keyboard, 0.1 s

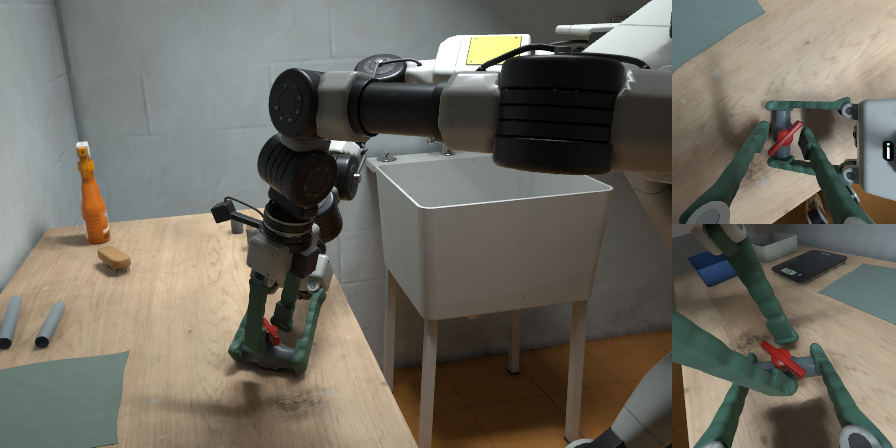R -113 459 761, -28 56 -78, -94 0 34, 80. L -110 424 769, -23 96 16, 51 -3 86, 48. Camera 483, -1 33 94, 100 4 0

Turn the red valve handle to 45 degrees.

R> z25 L> d1 r6 s1
